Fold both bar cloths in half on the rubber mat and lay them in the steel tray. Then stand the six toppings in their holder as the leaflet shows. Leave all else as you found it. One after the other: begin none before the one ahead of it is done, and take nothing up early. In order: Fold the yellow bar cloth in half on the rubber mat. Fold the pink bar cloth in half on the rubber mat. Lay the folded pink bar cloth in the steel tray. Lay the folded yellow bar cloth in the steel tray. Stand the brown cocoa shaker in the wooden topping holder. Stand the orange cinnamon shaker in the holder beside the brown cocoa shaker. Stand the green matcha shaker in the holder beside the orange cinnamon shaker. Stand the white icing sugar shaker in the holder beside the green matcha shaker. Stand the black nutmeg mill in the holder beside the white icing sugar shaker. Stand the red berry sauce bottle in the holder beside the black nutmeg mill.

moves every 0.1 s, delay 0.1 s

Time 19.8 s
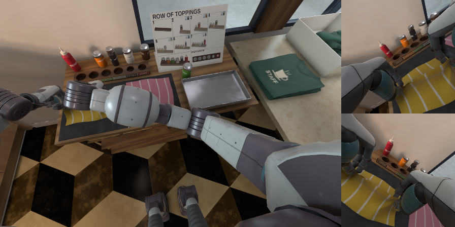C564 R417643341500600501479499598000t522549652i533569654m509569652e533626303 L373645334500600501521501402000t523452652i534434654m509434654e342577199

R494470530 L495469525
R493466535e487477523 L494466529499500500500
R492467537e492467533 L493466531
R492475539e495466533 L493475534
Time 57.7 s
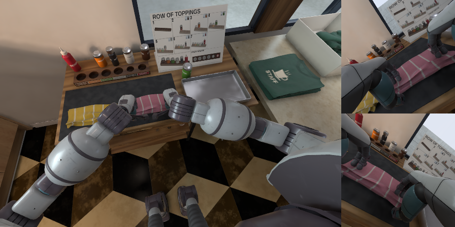C564 R499655339499600506481494598042t521527653i534589655m509589655e617621285 L454656330499600506519506402041t521473653i533411654m509411654e381627219

L500504501t500501501
hold
Rt500503500i500495499m500496499 Lt500498501i500502501m500503500
R500503502t500507500i500491499m500492499 L499504502t500494500i500505500m500507500
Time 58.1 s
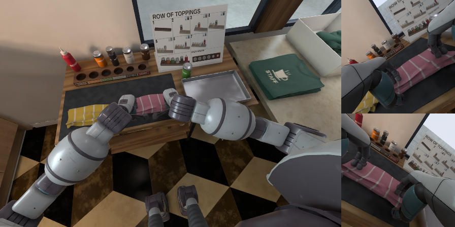C564 R499655339499600506481494598042t521527653i534589655m509589655e617621284 L454656330499600505519505402041t521473653i533411654m509411654e381627219

R500503504t500510500i500489500m500490500 L499503504t500491500i500509500m500510500
R499503505t500512500i500489500m500489500 L498503505t500488500i500510500m500511500
R499503506t501514499i500496500m500495500 L498504506t500486499i500511500m500505500
R500504506t501512499i500496500m500495500 L498504506t501487499i500505500m500505500
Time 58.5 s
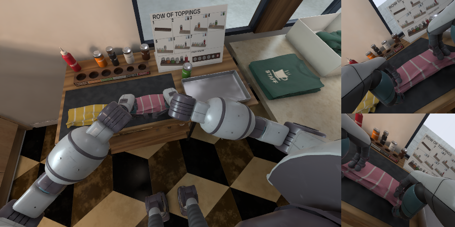C564 R499655339499600505481495598027t521531654i534577655m509579655e617621285 L454656331499600505519505402029t521470654i533420655m509421655e381627220

R500504506t501507499m500496500 L498504505t501491499i500504500m500504500
R500504506t501508499 L498504505t501492499
R499504507t501508498i499498499 L498505505t501491498i500504499m500502499
R499505507t501515496i499495498m499496498 L498505506t502483496i499507498m499505498
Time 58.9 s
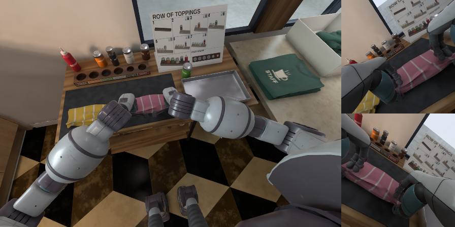C564 R499655341499600505481495598017t521536654i534573655m509573654e617621286 L453656332499600505519505402017t521464654i533427655m509427655e381627221

Rt502520495i499492498m499494497 L498505506t502480494i499508497m499507497
R500504505t502518495m499494497 L499504506t501485496i499505499m500505498
Ri499496499 Lt500494498
Rt501508497m500497499 L499502502t500496499i500501500m500500501
